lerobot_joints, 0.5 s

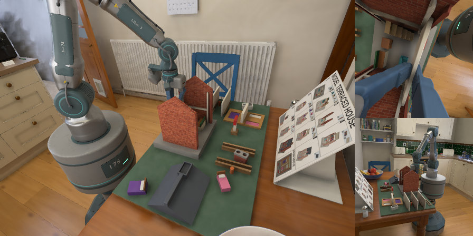R joints -44 10 128 0 43 -55, 314 269 907, 0 -1 -100, -99 -16 1, 7. Torso joints 87. Base. Camera 774 -278 1341, -52 63 -57, 81 58 -9
{"j1.pos": -43.6, "j2.pos": 10.1, "j3.pos": 127.6, "j4.pos": -0.3, "j5.pos": 42.7, "j6.pos": -55.4, "grip.pos": 8, "t1.pos": 87.5, "forward.pos": 0.0, "left.pos": 0.0, "turn_left.pos": 0.0}

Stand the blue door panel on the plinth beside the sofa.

{"j1.pos": -43.5, "j2.pos": 15.1, "j3.pos": 129.9, "j4.pos": -0.2, "j5.pos": 35.3, "j6.pos": -55.5, "grip.pos": 1, "t1.pos": 87.5, "forward.pos": 0.0, "left.pos": 0.0, "turn_left.pos": 0.0}
